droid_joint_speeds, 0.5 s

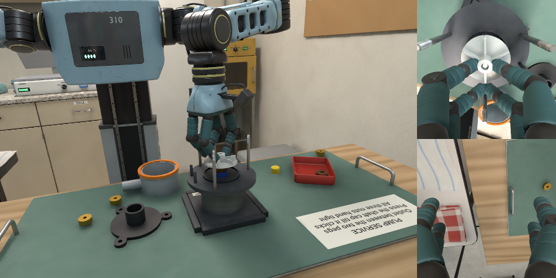R joints 111 54 -102 102 -77 93 138, 469 -235 243, 0 0 -100, 0 100 0, 112, tips 19 -66 131, 19 66 131, -19 66 131, -19 -66 131. L joints 95 52 -102 101 -90 81 -5, 486 229 125, 2 1 -100, 60 -80 1, 11, tips 19 12 130, 19 -15 132, -19 -7 130, -19 3 130. Torso joints 744. Base. Camera 966 146 322, -93 15 -33, 17 98 -4

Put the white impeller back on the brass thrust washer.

[0.00, 0.00, 0.00, 0.00, 0.00, 0.00, 0.00, 0.00, 0.000, 0.000, 0.000, 0.000, 0.000, 0.000, 0.000, 0.000, 0.000, 0.000, 0.000, 0.000, -0.03, -0.01, -0.03, -0.02, -0.02, -0.05, 0.00, 1.00, 0.000, -0.003, -0.003, 0.000, 0.000, 0.000, 0.000, 0.000, 0.000, 0.000, 0.000, 0.000, 0.000, 0.000, 0.000, 0.000]
